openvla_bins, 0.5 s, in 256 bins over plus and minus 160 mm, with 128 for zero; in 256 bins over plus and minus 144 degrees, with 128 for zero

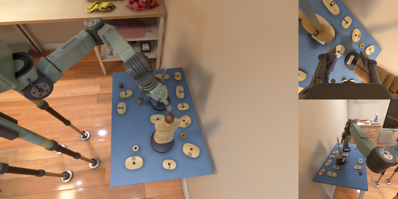R 60 20 657, 40 52 75, 66 40 -63, 67. Base. Camera 1518, 1 -51 -86

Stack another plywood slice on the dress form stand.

117 160 169 146 146 151 143 128 128 128
